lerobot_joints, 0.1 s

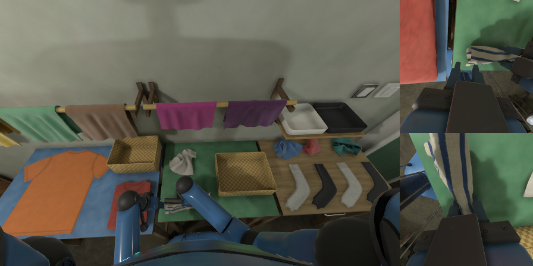R joints -46 1 92 0 -94 -46, 334 48 827, 0 0 -100, 100 3 0, 30. L joints 9 -26 124 16 -92 -8, 302 187 882, 14 -26 -96, -4 -97 26, 29. Torso joints 765. Base. Head -3 52. Camera 106 -4 1684, 62 -3 -78, -5 -100 0
{"right_j1.pos": -46.0, "right_j2.pos": 1.4, "right_j3.pos": 92.3, "right_j4.pos": 0.2, "right_j5.pos": -93.6, "right_j6.pos": -45.9, "right_grip.pos": 32, "left_j1.pos": 8.7, "left_j2.pos": -26.1, "left_j3.pos": 124.3, "left_j4.pos": 16.1, "left_j5.pos": -92.4, "left_j6.pos": -8.4, "left_grip.pos": 31, "t1.pos": 764.8, "forward.pos": 0.0, "left.pos": 0.0, "turn_left.pos": 0.0, "pan.pos": -3.0, "tilt.pos": 51.6}

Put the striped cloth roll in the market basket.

{"right_j1.pos": -45.5, "right_j2.pos": 1.3, "right_j3.pos": 94.6, "right_j4.pos": 0.2, "right_j5.pos": -95.8, "right_j6.pos": -45.9, "right_grip.pos": 29, "left_j1.pos": 8.7, "left_j2.pos": -26.1, "left_j3.pos": 124.3, "left_j4.pos": 16.1, "left_j5.pos": -92.4, "left_j6.pos": -8.4, "left_grip.pos": 31, "t1.pos": 764.9, "forward.pos": -0.1, "left.pos": 0.0, "turn_left.pos": 0.0, "pan.pos": -3.0, "tilt.pos": 51.6}
